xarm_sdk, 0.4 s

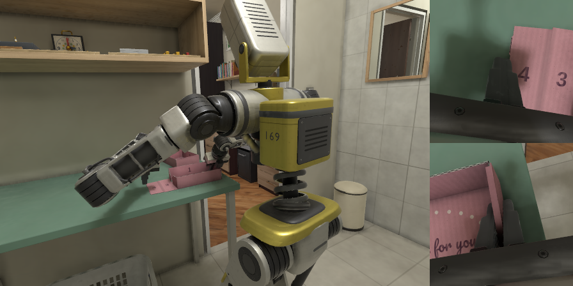R 460 -66 22, 64 -10 -77, -15 -99 0, 7. L 483 262 40, 47 -3 -88, -20 -98 -8, 0. Base. Camera -424 482 372, 82 -53 -20, -55 -83 -5
right.set_servo_cartesian([460.0, -65.7, 22.4, 180.0, -40.0, -8.7])
right.set_gripper_position(50)
left.set_servo_cartesian([482.6, 261.9, 39.6, -174.8, -27.7, -14.1])
left.set_gripper_position(0)
base.move(0.0, 0.0, 0.0)

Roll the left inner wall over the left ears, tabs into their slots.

right.set_servo_cartesian([461.9, -66.3, 9.2, 180.1, -41.8, -8.7])
right.set_gripper_position(53)
left.set_servo_cartesian([483.1, 261.4, 11.1, -174.5, -28.0, -11.4])
